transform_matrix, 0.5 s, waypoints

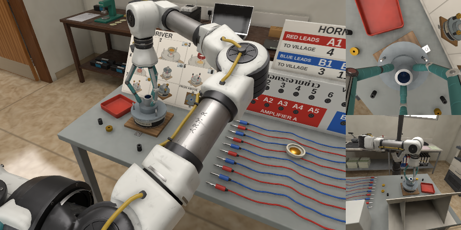R 623 -26 924, 0 0 -100, 39 -92 0, 46, tips 0 -29 200, 25 15 199, -25 15 200. Base. Camera 0 -333 1385, 75 25 -61, 32 -95 0
matrix: 0.921 0.390 0.001 0.623 0.390 -0.921 0.004 -0.026 0.002 -0.003 -1.000 0.924; gripper: 0.046; thumb: 0.000 -0.029 0.200; index: 0.025 0.015 0.199; middle: -0.025 0.015 0.200
base: 0.000 0.000 0.000

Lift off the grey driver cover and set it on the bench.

matrix: 0.921 0.390 0.000 0.623 0.390 -0.921 0.003 -0.026 0.002 -0.003 -1.000 0.924; gripper: 0.026; thumb: 0.000 -0.017 0.200; index: 0.016 0.009 0.200; middle: -0.015 0.009 0.200
